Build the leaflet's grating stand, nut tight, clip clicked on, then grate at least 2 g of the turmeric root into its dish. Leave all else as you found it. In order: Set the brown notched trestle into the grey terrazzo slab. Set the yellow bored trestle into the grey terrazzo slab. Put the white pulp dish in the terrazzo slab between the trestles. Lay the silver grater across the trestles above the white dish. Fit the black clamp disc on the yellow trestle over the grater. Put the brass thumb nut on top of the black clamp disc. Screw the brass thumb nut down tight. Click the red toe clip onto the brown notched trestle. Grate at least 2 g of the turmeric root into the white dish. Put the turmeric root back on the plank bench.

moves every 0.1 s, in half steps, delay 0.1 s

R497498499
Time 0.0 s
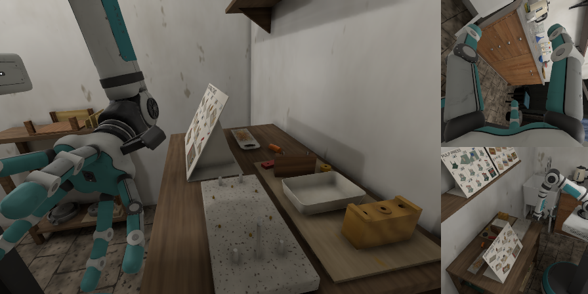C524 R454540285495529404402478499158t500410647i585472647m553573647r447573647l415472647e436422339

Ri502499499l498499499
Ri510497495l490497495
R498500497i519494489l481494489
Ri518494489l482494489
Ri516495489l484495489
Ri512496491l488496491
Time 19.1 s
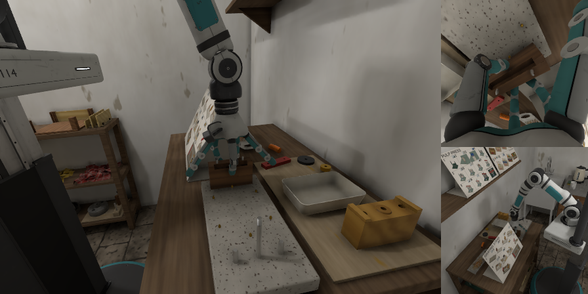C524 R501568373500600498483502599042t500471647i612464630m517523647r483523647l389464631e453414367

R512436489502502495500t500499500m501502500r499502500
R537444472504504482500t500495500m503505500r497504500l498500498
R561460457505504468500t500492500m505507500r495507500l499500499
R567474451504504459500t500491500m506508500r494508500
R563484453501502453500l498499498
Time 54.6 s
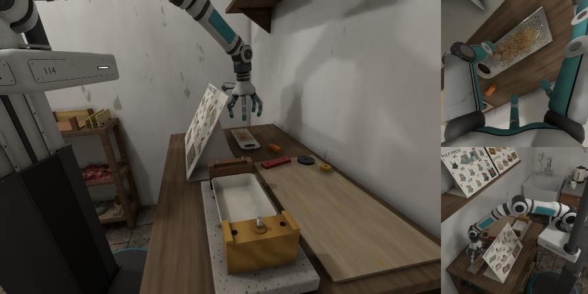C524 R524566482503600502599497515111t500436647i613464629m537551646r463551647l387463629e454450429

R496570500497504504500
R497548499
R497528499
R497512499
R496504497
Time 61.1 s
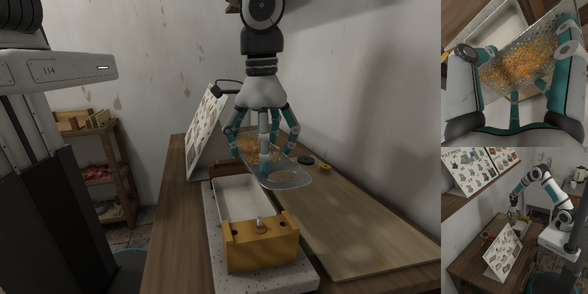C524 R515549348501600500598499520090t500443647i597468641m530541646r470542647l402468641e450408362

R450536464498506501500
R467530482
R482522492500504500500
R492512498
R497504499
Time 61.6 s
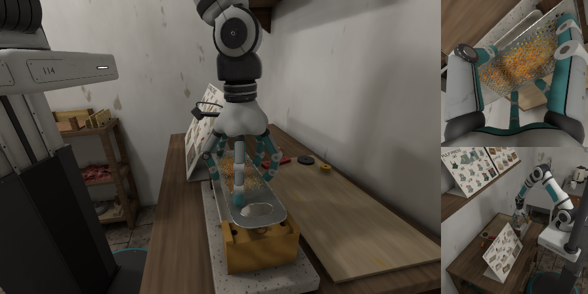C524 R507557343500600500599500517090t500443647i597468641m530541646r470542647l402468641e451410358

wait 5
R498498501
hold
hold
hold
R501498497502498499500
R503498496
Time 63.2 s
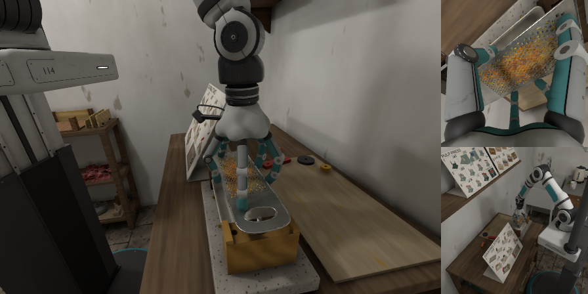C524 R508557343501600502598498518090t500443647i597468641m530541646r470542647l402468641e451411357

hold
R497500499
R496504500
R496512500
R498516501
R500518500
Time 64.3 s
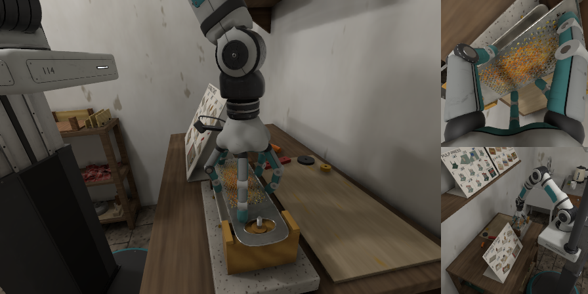C524 R508563343500600504598499518091t500442647i598467640m531541646r470542647l403468641e454416356

hold
hold
R496500500t500526495m503483497r497481496
R496492500
R497488499
R497488499
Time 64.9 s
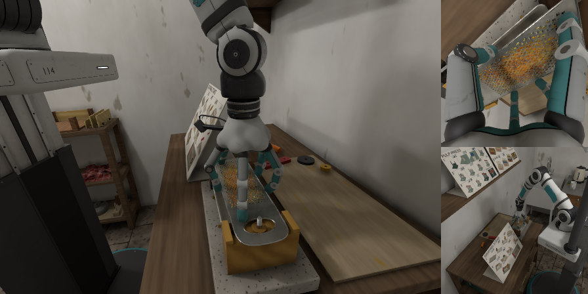C524 R508563343500600503599499517091t500442647i597467641m531541646r470541647l403468642e453414357

R497490499
R499494498499502498500
hold
hold
hold
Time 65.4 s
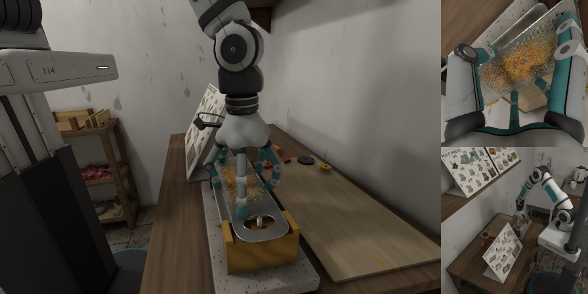C524 R508561342502600502599498516091t500442647i597467641m531541646r469541647l403468642e453414357

R497500499
R497504499
R497508499
R497508499
R497510499500500500500
R497512499
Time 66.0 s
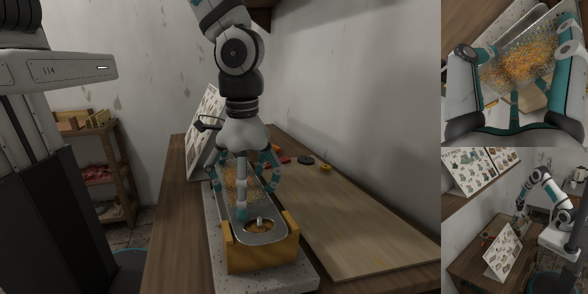C524 R508563342501600503599499516073t500457645i594469643m534530645r466529644l406470643e454415356

R500508500t500506499i496502502m488501500r512501500l503501501
Rt500500501m490509501r509509502
Rt500496501i497501501m494511502r505512502l504500501
R503508501t500495501m501509501r499511502l504501502
Rt500494501i501500499m504507501r496510502l501500500
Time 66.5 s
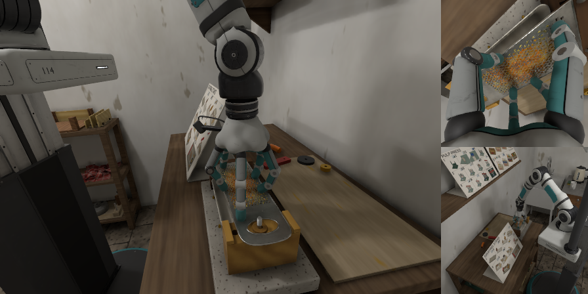C524 R508563342501600502599499516068t500456645i589471645m525534645r475532644l409470644e454415357

Rt500494501i505498497m504507501l497499499
Rt500493502i509497495m504507502r495508502l493498496
R497500499t500493502i511497494r495508502l490497495
R497488499t500493502i511497494m504507502r495508502l490497494
R496476500t500498501i509497494m501502501r498504501l491497494
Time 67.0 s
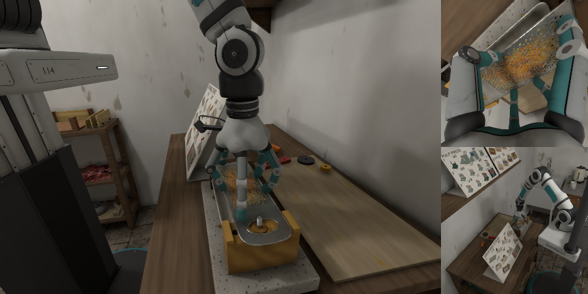C524 R508562342501600502599498516084t500449646i600468639m529541647r470539646l400467639e453415357

R496468500t500499500i511496492m501501500r499502500l489497491
R497474499i510497492r500501500l490497491
hold
R498496501i503499497
Rl499499499
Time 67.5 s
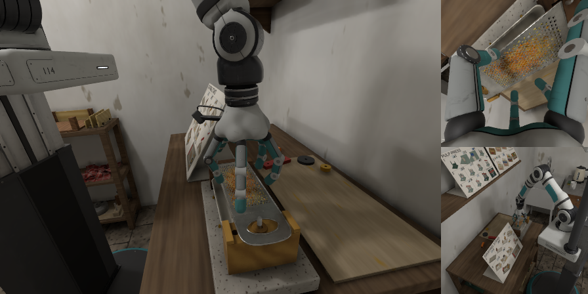C524 R508558342502600502599498516087t500448646i612464630m530542647r470541646l388464629e451411357

hold
Ri502499498l500500501
Rt500498500m501501500r499502500l499500500
R501504497498500501500t500495500m503504500r497505500
R504508495495500503500t500492500i501500499m505507500r495508500
R504506486t500490500m507509500r493509500
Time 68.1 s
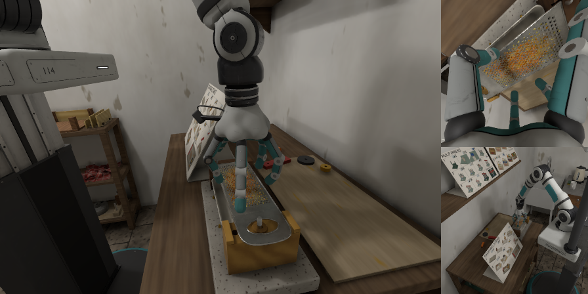C524 R508558342501600501599499516093t500445646i613463629m532544647r468544646l387463629e452412358

R503502477m505507500
R500504484
R499504494i502499498
R500504500
R500508500
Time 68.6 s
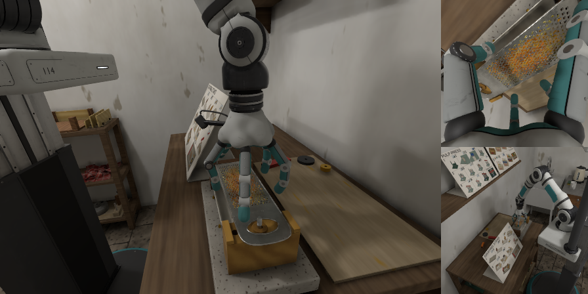C524 R509560339500600500599500516111t500436646i612464630m537552647r462551646l387463629e453414356

R497516499i500500499
R497522499
R497520499
R496516500
R493508499i500500501
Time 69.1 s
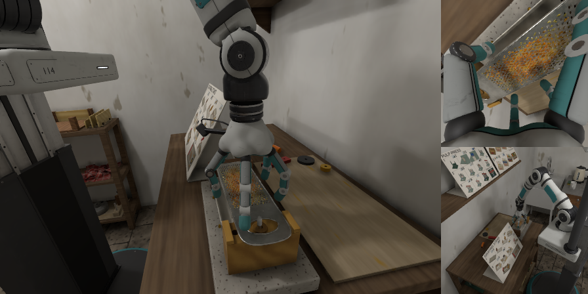C524 R509565339500600500599500516111t500436646i612464629m538552647r462552646l387463629e455417355

R490502499
R487500498i500500501
R487500498
hold
R497496499i501500499
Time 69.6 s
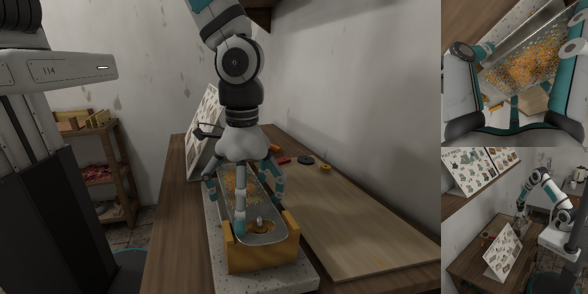C524 R507566339500600500599500516112t500436646i612464630m538552647r462552646l387463629e455417355

R503494501
R505488502
R504474500
R502462499i502499498
R500470500
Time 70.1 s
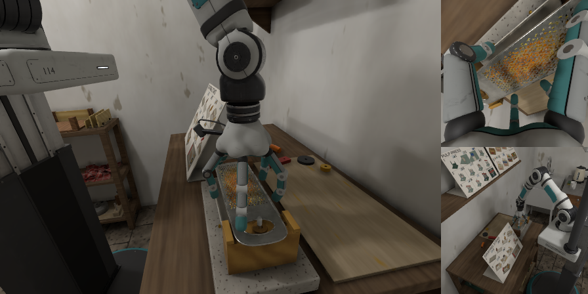C524 R508562339500600500599500516112t500436646i611464631m538552647r462552646l387463629e453414356

R498486501
hold
hold
R497484499t500501500m499499500r502498500
R498464501t500505500m497496500r504495500
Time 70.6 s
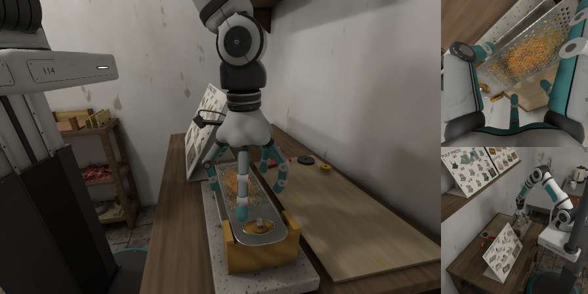C524 R508559339500600500599500516112t500436646i613463629m538552647r462552646l387463629e452412356

R504444507499508494500t500508500m495493500r505493500
R511430516498514488500t500510500m494491500r506491500
R526422534498520480500t500511500m493491500r507491500
R539424549498524476500t500511500m493491500r507490500
R550434561500526475500t500507500m496494500r504495500
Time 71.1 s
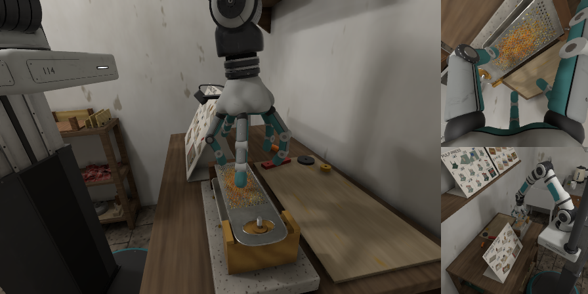C524 R513542344511599497599489504086t500449647i613463629m530542647r470541646l387463629e442400363

R557448569503524473500t500508498i499501501m496493498r504494499l501501501
R561460576508522473500t500501500i500501500m499499500r501500500l501500500
R563468577509520472500t500503500i500500499m498497500r502498500
R563474577512520473500t500507499i500500499m496495499r504495499l501500501
R564478579514522472500t500518495i499500501m490486496r509486496l503501503
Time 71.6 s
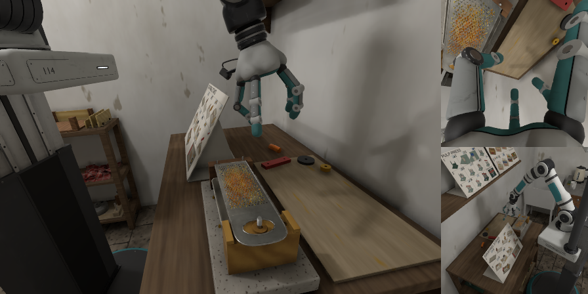C524 R531530364535594497592465482072t500457646i610465632m526536646r474536646l388464630e440397373

R564478579517522472500t500499501i503499497m500500501r500499501l499500500
R563478575519518473500m502503501
R555480566518514479500t500490503
R546480554514510483500
R533480539509504491500
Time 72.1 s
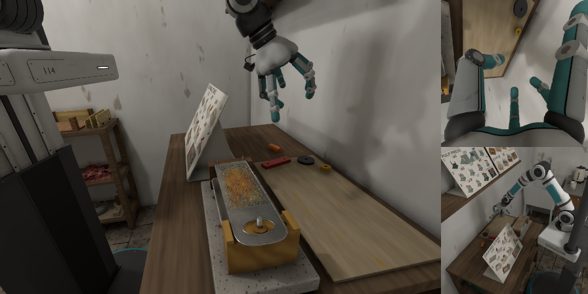C524 R548525384555584503577451460067t500458647i609465633m524533646r475533647l387463629e443399380

R519484526
R507490512
hold
hold
hold
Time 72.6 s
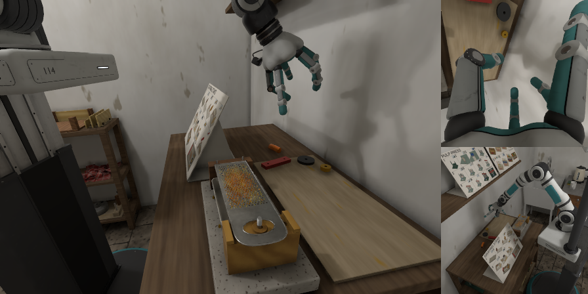C524 R552523389557582504576450459068t500457647i609465633m525534646r475534647l387463629e443400381

R499498498
hold
R497504499e502508499
R496518497e500520500
R496532497e500534500
R499542498e502544499
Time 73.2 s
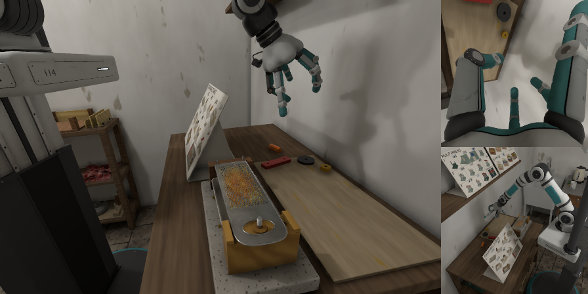C524 R552526389557582504576450459068t500457647i609465633m525534646r475534647l387463629e444404381

R499550498e504548500
R496548497e504548500
R496544497e502544499
R497540499e502544499
R499538498e502544499
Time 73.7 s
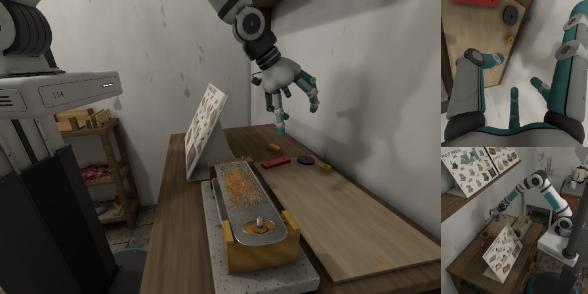C524 R552539389557582504576450459068t500457647i609465633m525534646r475534647l387463629e444416381

R499540498e502544499
R496540497e502542499
R496538497e502542499
R499538498e502542499
R499536498e500542500
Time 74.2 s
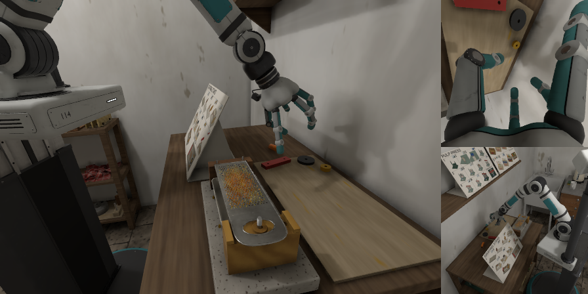C524 R552550389557582504576450459068t500457647i609465633m525534646r475534647l387463629e444428381

R497534499e497540499
R496526497e495536498
R496514497e497522499
hold
R499498498
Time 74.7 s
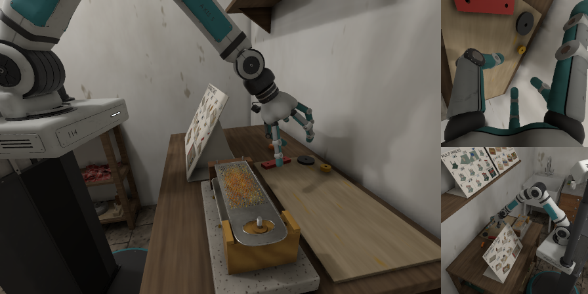C524 R552558389557582504576450459068t500457647i609465633m525534646r475534647l387463629e443435381

hold
hold
hold
R507502508501500502500
R518508520504500507500
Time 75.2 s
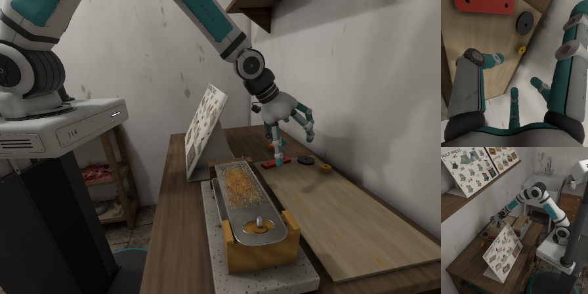C524 R553558390556582504576450459068t500457647i609465633m525534646r475534647l387463629e444435382

R530510534507504517500
R538510543508508527500
R543510549509512532500
R544510551508516535500
R541514546505516534500
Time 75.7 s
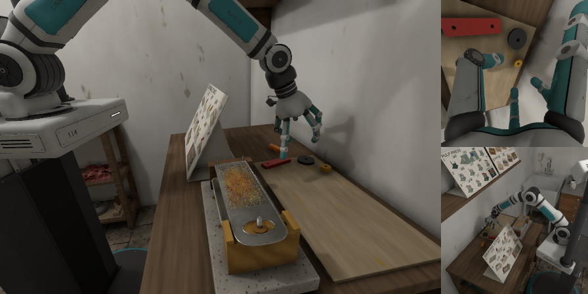C524 R563562402535594506581473449068t500457647i609465633m525534646r475534647l387463629e455449387

R534522536505514529500
R526528531504512528500
R522530527502512524500
R517538518500512521500
R510542510499512519500
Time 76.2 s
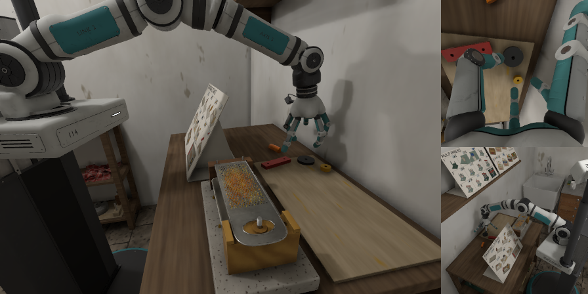C524 R570570410511599504578494438068t500457647i609465633m525534646r475534647l387463629e468475391

R505540504501510513500
R500530500
R497518499
R497506499
R497502499500500500500
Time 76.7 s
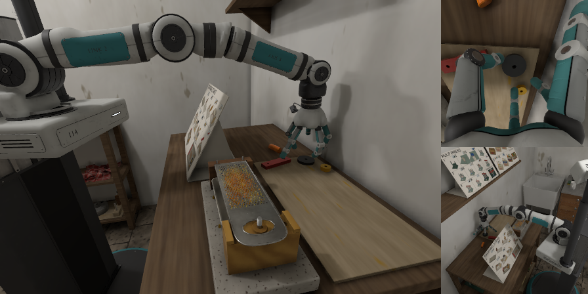C524 R571578411505600504575499434068t500457647i609465633m525534646r475534647l387463629e470489392

hold
hold
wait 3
R496498497
R495496496
hold
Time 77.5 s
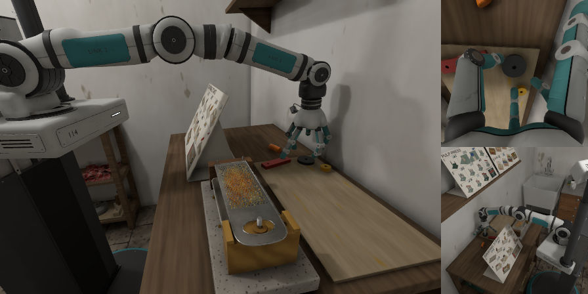C524 R571578411504600504575499434068t500457647i609465633m525534646r475534647l387463629e470489392

hold
hold
R497508499500496500500
R499518498500494500500
R498526497500494500500
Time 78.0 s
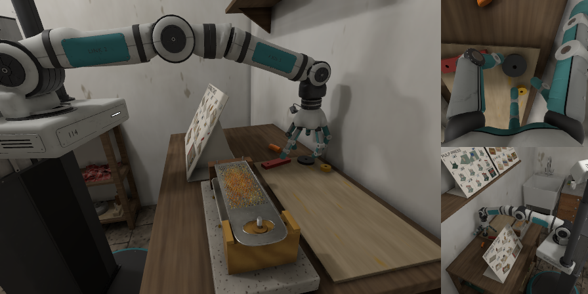C524 R571579411504600504577499436068t500457647i609465633m525534646r475534647l387463629e471491392

R498528497500494500500t500502500m500499501r502498500
R496526497t500505500m497496501r504496500
R497518499t500508500m495494500r503496500
Rt500505500m497495500r503495500
Rt500505500m496495500r503495500
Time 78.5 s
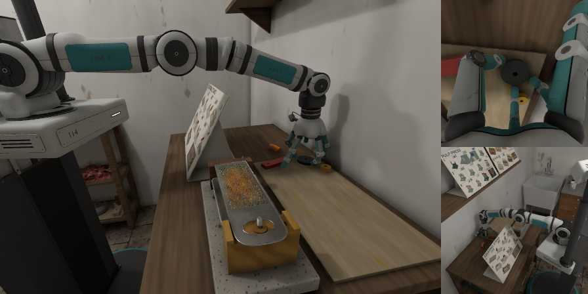C524 R571586411504600504579499438058t500463647i609465633m522530647r478531647l387463629e471497392

R496498497t500502500m499498500r501498500
Rt500506498m497496498r503496498l501500501
Rt500510496i499500500m495493496r505493496l504501503
Rt500514494i496501503m493490495r507491495l506502505
Rt500510496i495501504m495493497r505493497l506502505
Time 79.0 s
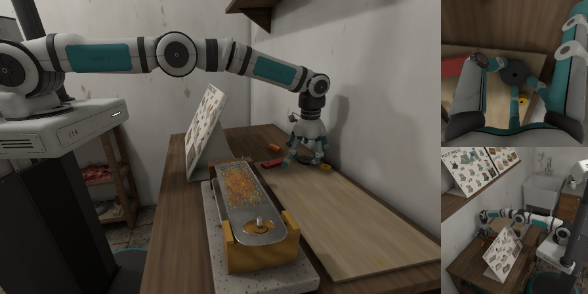C524 R571586411504600504579499438050t500467646i606466636m519526645r480527646l391464632e471497392

Rt500504499m498498500r502497499l506502505
Ri502499498m499499500l506502505
Rt500501500r501500500l506502504
Ri504499497m498498499
R496498497t500497501i507498494m500501500r499502501l499500499
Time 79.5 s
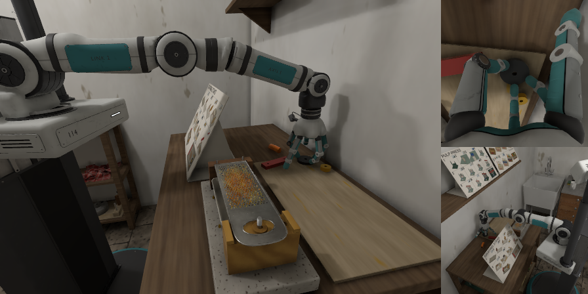C524 R571586411504600504579499438043t500471644i602467639m518524645r482524644l400467639e471497392

R496496497t500490502i506498495m504507501r495508502l491497494
R497494499t500486502i509497492m507511501r492511502l489497492
Rt500486501i509497492m507510501r493510501l490497492
R496498497t500492501i507498493
Rt500497500i504499496
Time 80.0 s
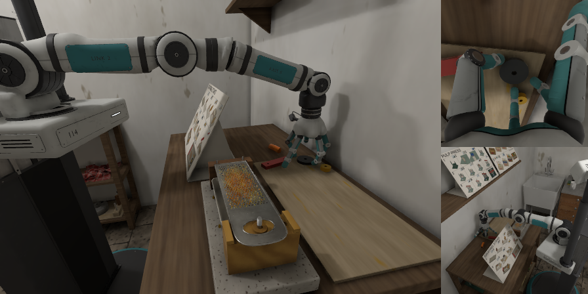C524 R571585411504600504579499438070t500456646i610464632m525535646r475535646l388464630e471497392

R496498497i504499496
R497498499i504499496
R496500500i504499496
R495502498
R496504497
